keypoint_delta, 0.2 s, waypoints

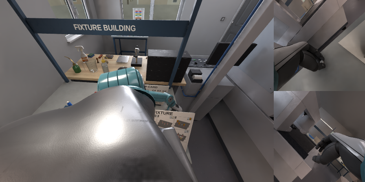R 522 285 -270, 56 83 9, 81 -57 14, 26, tips 15 26 125, 24 67 125, 6 67 126. L 323 718 417, -1 100 0, -100 -1 10, 9, tips 15 -33 125, 24 -56 126, 6 -58 126. Base. Head 80 46. Camera 734, 0 71 70, 100 0 0

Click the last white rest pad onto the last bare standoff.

R500500500500500500500500500t500500500i500500500m500500500 L500495500509500499491500501t501489497i499505498m500504498 B500500500 E499500
